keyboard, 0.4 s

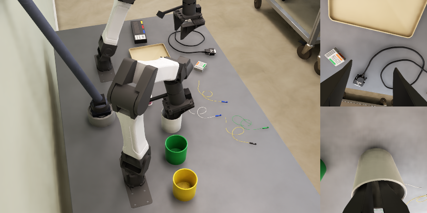R 37 933 842, 20 98 6, -28 0 96, 13. L 83 853 1282, 3 100 -1, -28 2 96, 75. Camera 977, 0 72 70, 100 0 0

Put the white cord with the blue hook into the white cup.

R> a4 r24 s7 k2 j1 z3
